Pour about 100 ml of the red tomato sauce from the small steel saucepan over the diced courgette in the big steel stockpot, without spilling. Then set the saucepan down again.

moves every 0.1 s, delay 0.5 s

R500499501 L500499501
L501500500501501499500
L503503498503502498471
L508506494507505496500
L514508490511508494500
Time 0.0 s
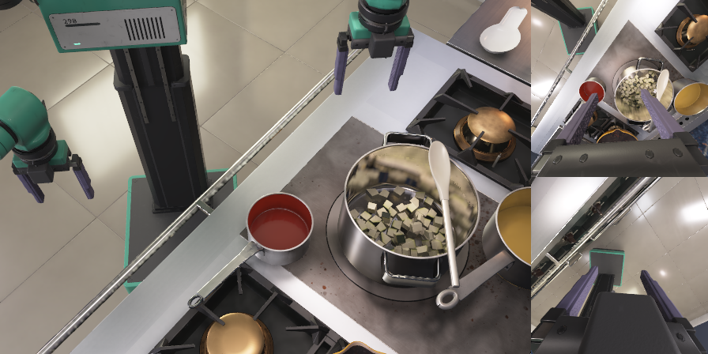C556 R406719384500600500400500492080e341665412 L541670406500600500600500508080e475597437

L519512485515512492500
L523514482518514490500
L525515480520515488500
L525515480521516487500
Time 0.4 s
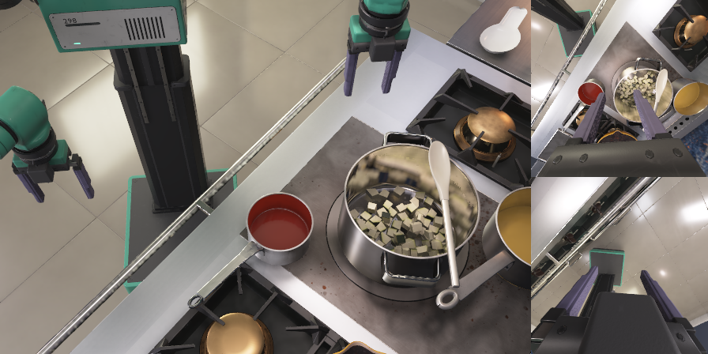C556 R407719384500600500400500492080e341665412 L542671405502600503600498506051e475598436

L524514480520517486500
L524513481520517486500
L524512480520517486500
L524511479519516485500
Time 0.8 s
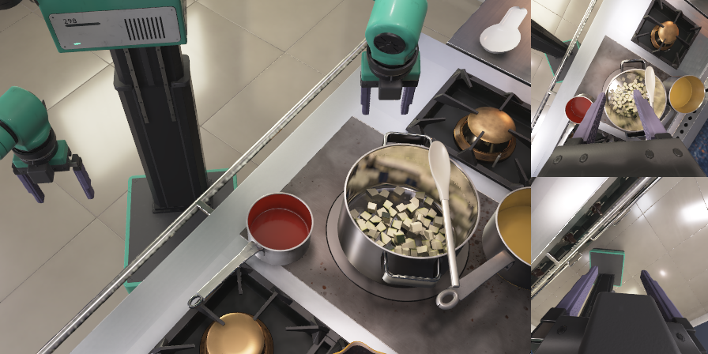C556 R407719384500600500400500492080e341665412 L551677398517595525598486486051e479606425

L521510480517515486500
L518509483515514488500
L513506488511510491500
L508504493507507494500
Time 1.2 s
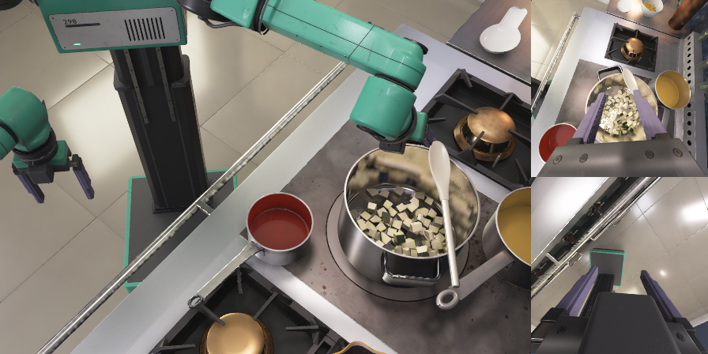C556 R407719384500600500400500492080e341665412 L562683389543578545587477457051e482621412

L504501497503504497500
L501500500501502499500
hold
hold
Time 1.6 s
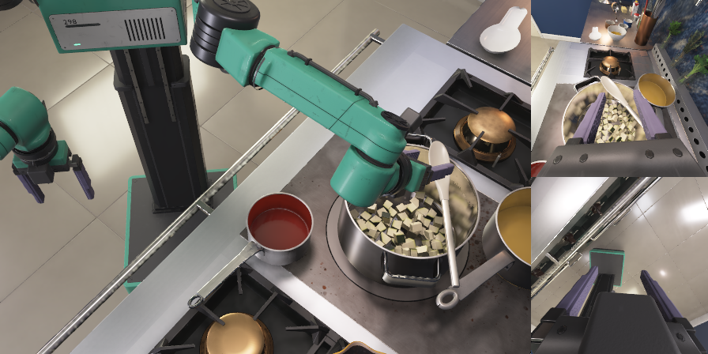C556 R407719384500600500400500492080e341665412 L570688380565556551572476435051e485637406

hold
hold
L499498502
L499497503
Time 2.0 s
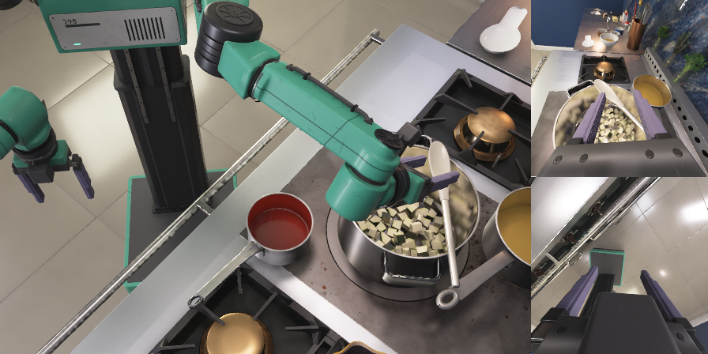C556 R407719384500600500400500492080e341665412 L572689378570551550568476430051e486641406

hold
hold
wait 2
L500499503e499506498
Le493514497
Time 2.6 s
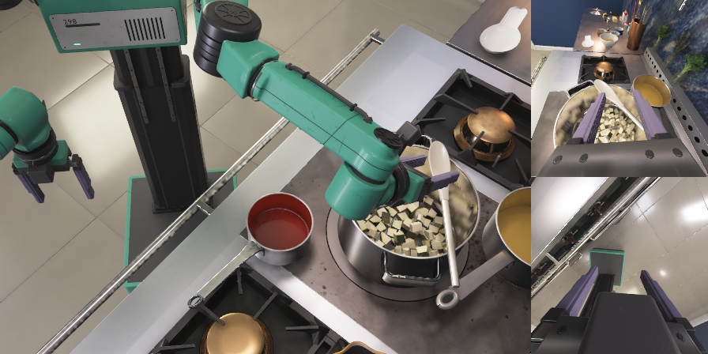C556 R407719384500600500400500492080e341665412 L572688378570551550567476430051e485641406

Le492520496
Le493524496
Le494526497
Le498527499
Le501527501
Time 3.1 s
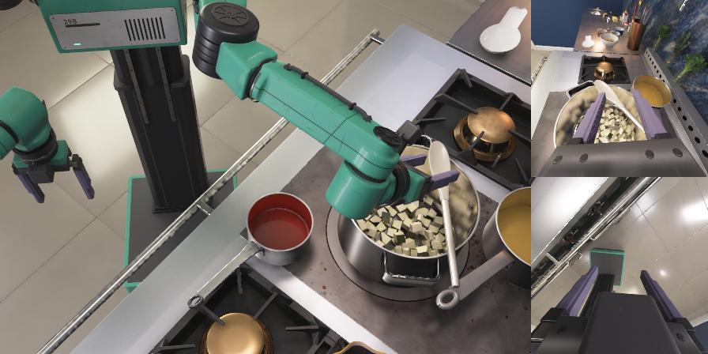C556 R407719384500600500400500492080e341665412 L572688379570551550568476430051e485642405

Le503533502
Le507531503
Le511526504
Le514526506
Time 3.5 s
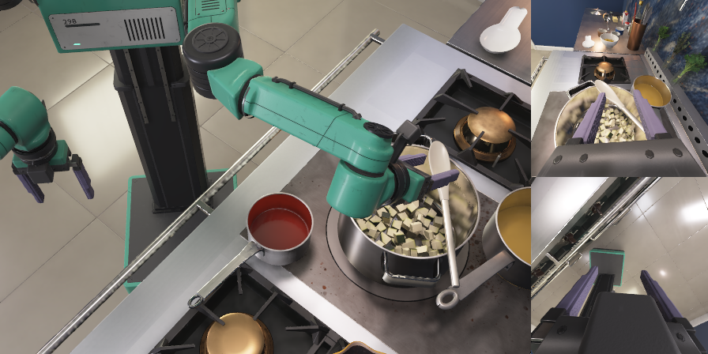C556 R407719384500600500400500492080e341665412 L572688379570551550568476430051e481651404

Le517523507
Le519520508
Le522517509
Le522513509
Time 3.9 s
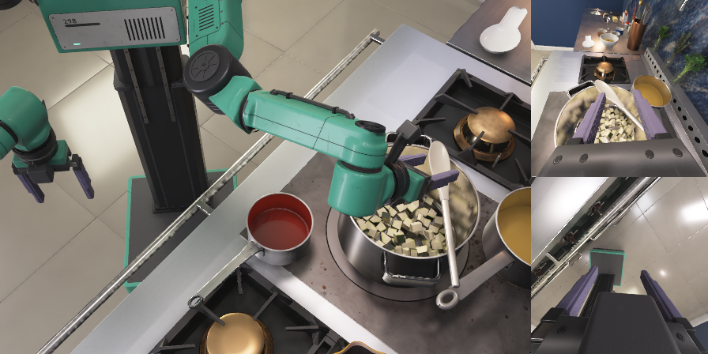C556 R407719384500600500400500492080e341665412 L572688379570552550568476430051e481662405

hold
L500499502
L499499501
hold
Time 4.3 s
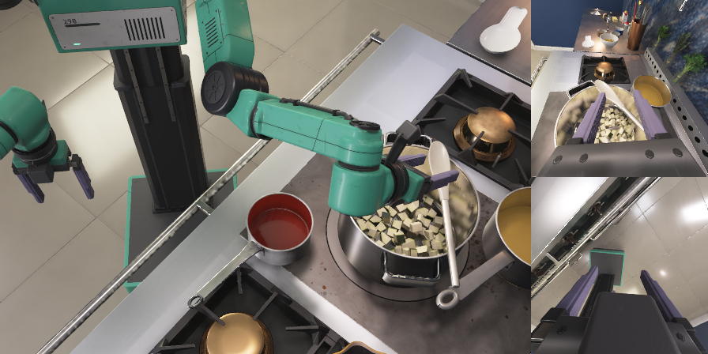C556 R407719384500600500400500492080e341665412 L572688379570551550567476430051e487673408

hold
L498499501501501499500
L496500501503503498500
L491501502506506496500
